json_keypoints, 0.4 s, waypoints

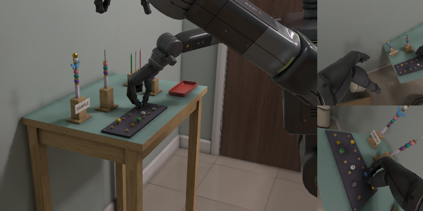R 547 -212 22, 0 0 -100, 88 47 0, 4, tips 15 37 125, 24 55 126, 6 57 126, -10 40 62, -21 40 55. L 501 53 377, 0 0 -100, -100 0 0, 96, tips 15 12 123, 21 -106 124, 4 -106 125, -13 -107 122, -28 -104 102. Camera 155 1012 507, 24 -90 -36, -96 -26 1
{"right": {"points": [546.8, -211.9, 141.7, 536.1, -217.6, 21.8, 556.9, -206.5, 21.7], "thumb": [15.4, 37.3, 124.9], "index": [24.0, 54.9, 125.9], "middle": [5.9, 57.0, 125.6], "ring": [-9.5, 40.4, 61.6], "little": [-21.2, 40.4, 55.3]}, "left": {"points": [501.9, 53.2, 496.7, 443.5, 53.3, 376.9, 559.5, 53.4, 376.5], "thumb": [15.0, 12.0, 123.1], "index": [21.1, -105.6, 124.2], "middle": [4.0, -106.2, 125.3], "ring": [-12.5, -106.9, 121.5], "little": [-28.1, -104.4, 102.2]}}

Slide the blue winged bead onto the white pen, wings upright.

{"right": {"points": [571.3, -202.7, 280.1, 561.4, -204.1, 160.1, 581.1, -200.3, 160.2], "thumb": [15.4, 43.3, 123.3], "index": [23.3, 52.1, 125.0], "middle": [6.5, 54.0, 124.8], "ring": [-9.6, 40.4, 61.6], "little": [-20.9, 40.4, 55.1]}, "left": {"points": [501.7, 53.4, 496.8, 443.5, 53.4, 376.9, 559.5, 53.5, 376.7]}}
